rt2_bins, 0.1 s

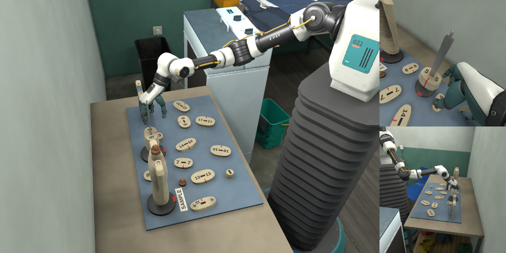R 505 -526 162, 7 24 -97, 96 -29 -1, 42, tips 15 8 124, 15 86 126, 6 44 70, -10 40 61, -22 39 56. Base. Camera 1060 233 979, -52 -52 -68, -71 70 0

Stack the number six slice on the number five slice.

0 122 128 128 123 129 141 144 128 128 128 128 128 128 128 128 128 128 128 129 128 128 128 128 128 128
